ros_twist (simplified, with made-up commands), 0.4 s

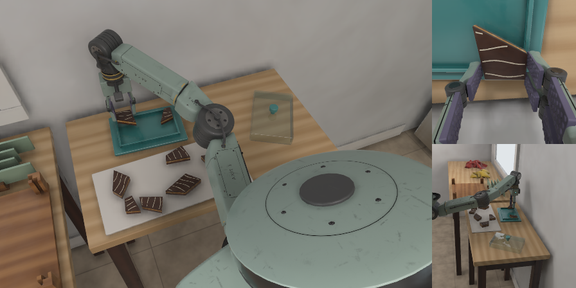R 875 -2 68, 0 0 -100, 30 95 0, 51. Base. Camera 62 224 888, 51 -37 -78, -58 -82 2

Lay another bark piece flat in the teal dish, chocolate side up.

twist: {linear: {x: 0.000, y: 0.000, z: -0.049}, angular: {x: 0.00, y: 0.00, z: 0.00}}
gripper: {position: 0.047}
cmd_vel: {linear: {x: 0.000, y: 0.000}, angular: {z: 0.000}}
